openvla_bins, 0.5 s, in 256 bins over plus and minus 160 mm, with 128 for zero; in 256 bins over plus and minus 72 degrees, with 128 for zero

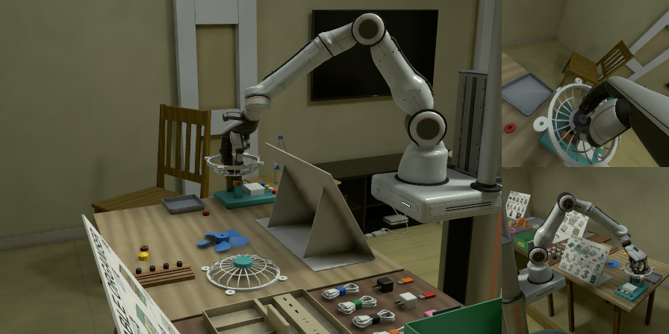R -63 -6 1917, -1 97 26, -49 -23 84, 41, tips 22 36 177, 34 97 178, 9 99 178, -15 61 79, -31 60 72. Base. Camera 631, -1 -97 -26

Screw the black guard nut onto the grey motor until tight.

127 128 129 128 194 146 48 128 128 128 128 128 128 128 128 128 128 128 128 128 128 128 128 128 128
